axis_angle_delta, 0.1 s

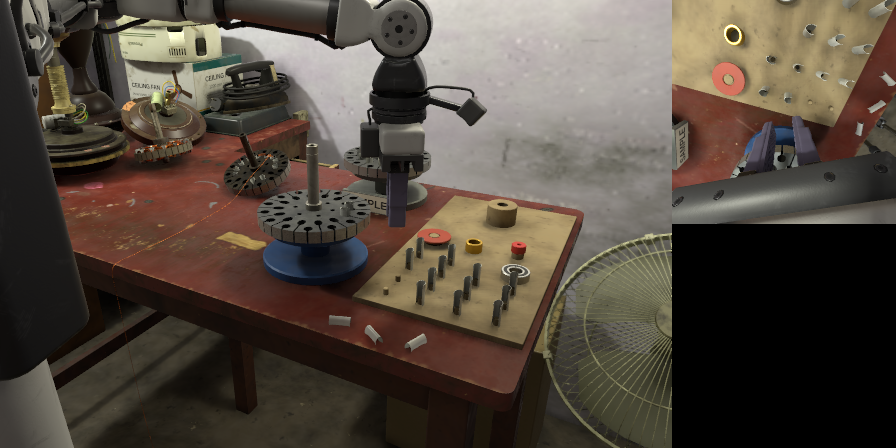R 642 -199 84, 1 0 -100, -96 -29 -1, 22. Base. Camera 9 -319 354, 87 28 -41, 30 -95 -1

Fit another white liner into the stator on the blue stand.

position: -0.3 -1.5 -1.9; rotation: 0.00 0.02 -1.00 20.0
